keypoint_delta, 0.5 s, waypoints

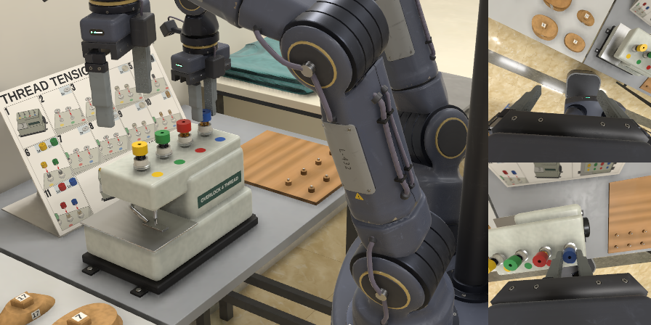R -93 569 1406, 0 100 0, 65 0 76, 26. L -166 378 982, 0 100 0, 28 0 96, 110. Base. Camera 808, -1 43 90, 100 3 0

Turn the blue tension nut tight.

R500500501495500541506500455 L500500500 B500500500
